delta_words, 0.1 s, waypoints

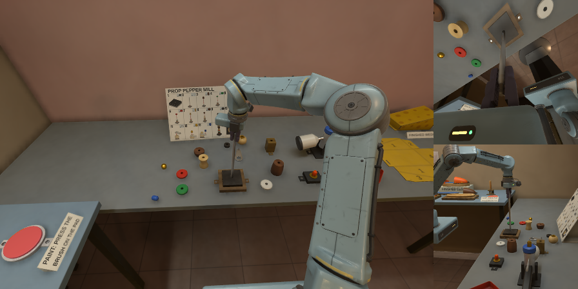R 73 473 579, 1 100 0, 93 -1 -36, 10. Camera 738, 0 66 75, 100 0 0

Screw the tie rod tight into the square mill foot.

R left 2 up 1 near 2 tipaway 1 cw 37 close 10
